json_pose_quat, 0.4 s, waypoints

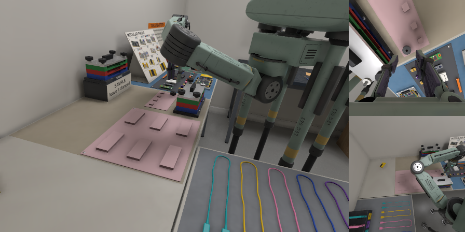R 389 -374 97, 0 0 -100, 28 -96 0, 43. Base. Camera 867 466 381, -45 -76 -46, -88 47 9
{"arm": {"position": [0.389, -0.374, 0.097], "rotation": [0.002, -0.990, -0.143, 0.000], "gripper": 0.043}, "base": [0.000, 0.000, 0.000]}

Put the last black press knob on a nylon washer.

{"arm": {"position": [0.389, -0.373, 0.030], "rotation": [-0.002, -0.959, -0.283, -0.001]}}
